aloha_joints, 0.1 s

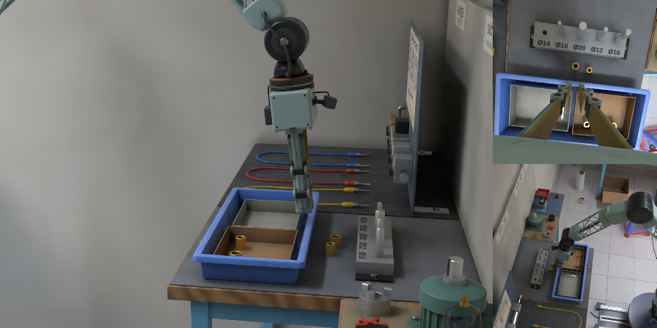R joints 2 45 95 0 33 0, 899 -34 103, 13 0 -99, -5 -100 0, 19. Torso joints 162. Camera 974 -1686 609, -11 96 -25, 99 12 1
[0.040, 0.778, 1.661, 0.002, 0.571, 0.004, 0.11, 0.162]

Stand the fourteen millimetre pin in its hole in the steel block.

[0.033, 0.818, 1.558, 0.017, 0.801, -0.008, 0.12, 0.162]
